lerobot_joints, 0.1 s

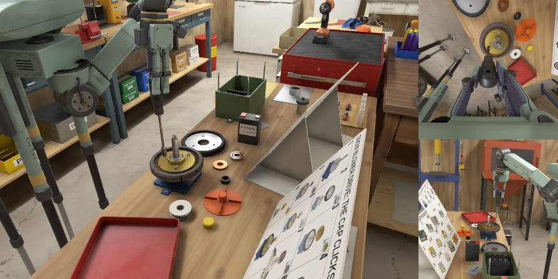R joints -55 124 56 105 41 102 -119, 559 -110 285, -4 -13 -99, 77 -63 5, 31. Torso joints 610. Base. Camera 856 -794 570, -20 83 -53, 98 22 -2
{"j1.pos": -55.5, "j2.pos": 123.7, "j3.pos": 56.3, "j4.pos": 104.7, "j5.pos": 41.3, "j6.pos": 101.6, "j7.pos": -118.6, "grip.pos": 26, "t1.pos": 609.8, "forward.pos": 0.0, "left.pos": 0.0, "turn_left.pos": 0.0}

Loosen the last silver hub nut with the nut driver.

{"j1.pos": -58.2, "j2.pos": 124.0, "j3.pos": 54.6, "j4.pos": 106.8, "j5.pos": 42.0, "j6.pos": 98.7, "j7.pos": -145.7, "grip.pos": 18, "t1.pos": 608.4, "forward.pos": 0.0, "left.pos": 0.1, "turn_left.pos": 0.0}
